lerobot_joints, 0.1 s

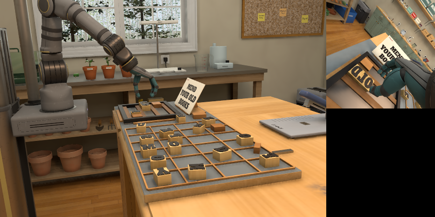R joints 75 5 34 123 42 31 -73, 405 -199 86, -1 0 -100, 100 -1 -1, 39, tips 13 14 105, 18 64 105, 4 65 106. Torso joints 533. Base. Camera 222 -1312 297, 21 95 -23, 97 -23 -4
{"j1.pos": 74.8, "j2.pos": 4.9, "j3.pos": 34.1, "j4.pos": 122.6, "j5.pos": 42.0, "j6.pos": 31.5, "j7.pos": -73.3, "grip.pos": 48, "thumb_x.pos": 13.0, "thumb_y.pos": 13.6, "thumb_z.pos": 104.6, "index_x.pos": 18.0, "index_y.pos": 64.2, "index_z.pos": 105.3, "middle_x.pos": 3.8, "middle_y.pos": 65.3, "middle_z.pos": 105.7, "t1.pos": 532.7, "forward.pos": 0.0, "left.pos": 0.0, "turn_left.pos": 0.0}

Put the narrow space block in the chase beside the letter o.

{"j1.pos": 74.9, "j2.pos": 4.9, "j3.pos": 34.1, "j4.pos": 122.6, "j5.pos": 42.0, "j6.pos": 31.5, "j7.pos": -73.3, "grip.pos": 48, "thumb_x.pos": 12.3, "thumb_y.pos": 13.5, "thumb_z.pos": 104.6, "index_x.pos": 17.9, "index_y.pos": 64.3, "index_z.pos": 105.3, "middle_x.pos": 3.9, "middle_y.pos": 64.5, "middle_z.pos": 105.7, "t1.pos": 532.7, "forward.pos": 0.0, "left.pos": -21.7, "turn_left.pos": 0.0}
